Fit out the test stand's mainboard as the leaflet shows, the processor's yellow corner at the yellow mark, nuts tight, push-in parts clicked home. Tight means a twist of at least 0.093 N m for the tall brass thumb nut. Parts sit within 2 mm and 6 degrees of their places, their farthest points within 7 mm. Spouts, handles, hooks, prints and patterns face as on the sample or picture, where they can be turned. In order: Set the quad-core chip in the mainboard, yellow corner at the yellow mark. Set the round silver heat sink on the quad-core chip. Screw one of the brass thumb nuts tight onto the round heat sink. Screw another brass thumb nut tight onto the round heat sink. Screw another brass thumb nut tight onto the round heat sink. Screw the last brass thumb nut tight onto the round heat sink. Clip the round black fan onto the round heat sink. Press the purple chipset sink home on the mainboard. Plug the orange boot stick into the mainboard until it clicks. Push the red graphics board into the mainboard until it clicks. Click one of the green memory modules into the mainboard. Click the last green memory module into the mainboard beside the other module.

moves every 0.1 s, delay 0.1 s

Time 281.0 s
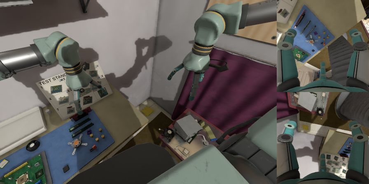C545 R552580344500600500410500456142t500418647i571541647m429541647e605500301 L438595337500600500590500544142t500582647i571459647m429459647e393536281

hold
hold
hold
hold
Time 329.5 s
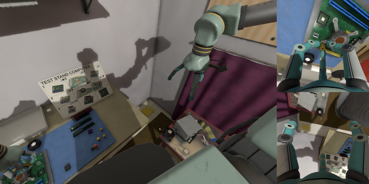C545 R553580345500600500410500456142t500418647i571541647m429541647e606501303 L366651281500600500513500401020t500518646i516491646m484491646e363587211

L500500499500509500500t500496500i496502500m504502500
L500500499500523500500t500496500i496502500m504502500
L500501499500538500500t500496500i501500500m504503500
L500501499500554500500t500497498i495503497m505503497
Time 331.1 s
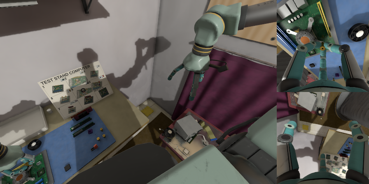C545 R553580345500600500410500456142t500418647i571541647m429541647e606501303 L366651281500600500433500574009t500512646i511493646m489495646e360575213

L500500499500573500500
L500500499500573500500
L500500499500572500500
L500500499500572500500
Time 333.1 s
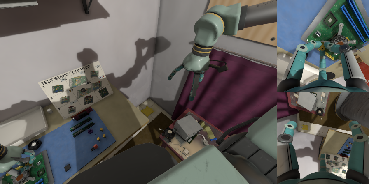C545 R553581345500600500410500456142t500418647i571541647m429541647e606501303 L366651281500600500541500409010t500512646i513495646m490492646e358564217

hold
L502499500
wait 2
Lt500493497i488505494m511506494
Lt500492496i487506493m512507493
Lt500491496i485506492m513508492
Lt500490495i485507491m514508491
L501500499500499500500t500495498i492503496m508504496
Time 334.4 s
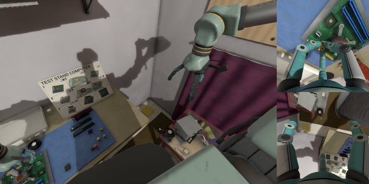C545 R553581345500600500410500456142t500418647i571541647m429541647e606501303 L367651281500600500546500411013t500514646i513494647m488492647e358564217

L501498499500441500500t500503500m498499499
L501498499500433500500
L501499499500428500500t500501500i501499500m498500500
L500501499500427500500t500501500i501499500
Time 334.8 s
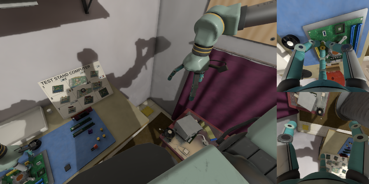C545 R553581345500600500410500456142t500418647i571541647m429541647e606501303 L367650281500600500589500454019t500517646i516492647m485490646e358565217

L500501499500427500500t500502500
L500501500500427501500i500499500
L500501500500427500500i500499500
L500501500500427500500
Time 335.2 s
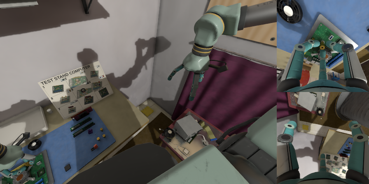C545 R553581345500600500410500456142t500418647i571541647m429541647e606501303 L367650281500600500592500538022t500519646i517491647m484490646e358568215

L500501499500427500500
L500500499500427500500
L500500499500427500500
L500501499500427500500
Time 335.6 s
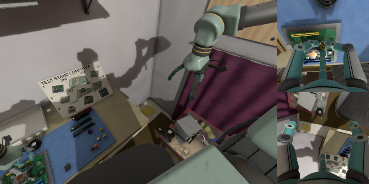C545 R553581345500600500410500456142t500418647i571541647m429541647e606501303 L367650281500600500541500591022t500519646i517491647m484490646e359571214

L500501499500427500500
L500501499500427500500
L500500499500427500500e501505500
L501501499500427500500
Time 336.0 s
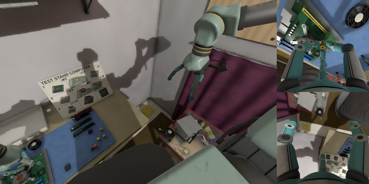C545 R553581345500600500410500456142t500418647i571541647m429541647e606501303 L366650281500600500447500585022t500519646i517491647m484490646e359574213

L501501499500427500500
L501501499500427500500
L500500499500427500500
L500500499500427500500
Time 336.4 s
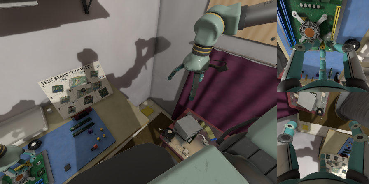C545 R553580345500600500410500456142t500418647i571541647m429541647e606501303 L366650281500600500401500515022t500519646i517491647m484490646e360577212

L500501498500427500500
L501502498500427500500
L501502499500427500500
L501503499500427500500
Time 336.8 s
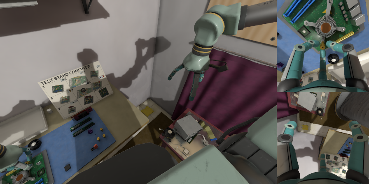C545 R553580345500600500410500456142t500418647i571541647m429541647e606501303 L366650281500600500425500434022t500519646i517491647m484490646e361581211

L501503499500426500500
L501503499500439500500
L501502499500463500500
L501501499500484500500
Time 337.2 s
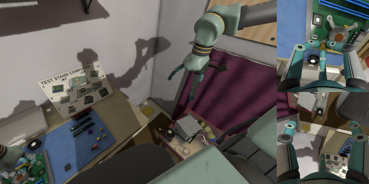C545 R553580345500600500410500456142t500418647i571541647m429541647e606501303 L366651281500600500499500400022t500519646i517491647m484490646e363586211

Lt500500501
hold
L500501499
Lt500496500i496502500m503502500
L500501499500501500500t500495500m504502500
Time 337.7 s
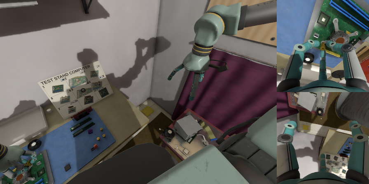C545 R553580345500600500410500456142t500418647i571541647m429541647e606501303 L367651281500600500513500401022t500519647i517491647m484490646e363587211

L500501499500503500500t500495500i496502500m504502500
L500500499500505500500t500495500i495502500m504503500
L500500499500509500500t500495500i496502500m499500500
L501500499500523500500t500499499i499501499m501501499
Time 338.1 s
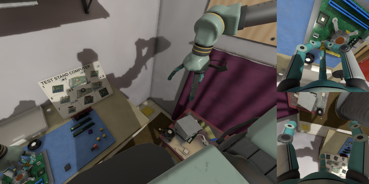C545 R553580345500600500410500456142t500418647i571541647m429541647e606501303 L366651281500600500512500401014t500514647i513493647m487492647e363586211

L501501500500538500500t500495497i494504496m508504496
L500501500500554500500t500492495i489507493m513507493
L500501500500564500500i490507494
L500500499501570500500t500492496m511505494
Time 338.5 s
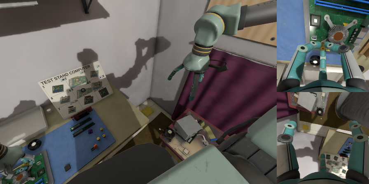C545 R553580345500600500410500456142t500418647i571541647m429541647e606501303 L366651281500600500473500404010t500512646i511493646m488493646e362584211

L500500499501572500500t500491496i490507494m512506494
L500500499500573500500t500489495i488508493m514506493
L500500500500573500500t500488494i486509492m515507492
L501500500500573500500
